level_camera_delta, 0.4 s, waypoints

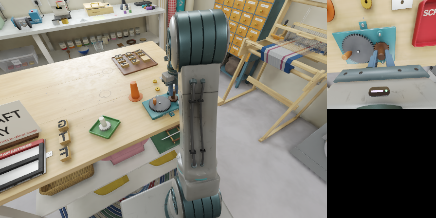R 49 500 586, 0 100 0, 88 0 48, 21. Base. Head -23 47. Camera 568, 0 73 68, 100 0 0

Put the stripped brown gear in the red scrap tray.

R501457501500500500479 E500499
